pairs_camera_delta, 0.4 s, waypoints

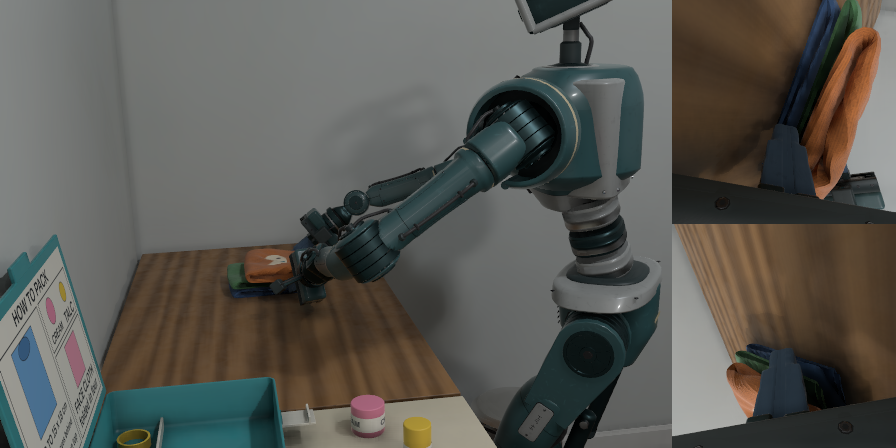R -110 80 1917, -77 63 6, 62 74 24, 0. L -93 140 1724, -34 31 89, -23 -94 24, 0. Base. Camera 579, -3 -97 -24

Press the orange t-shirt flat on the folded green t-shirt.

R: position x=-2 y=+12 z=+7 rotation rx=+0.0 ry=+0.0 rz=-0.1 | L: position x=-1 y=+7 z=-3 rotation rx=-7.9 ry=+1.5 rz=-3.3 grip=+1
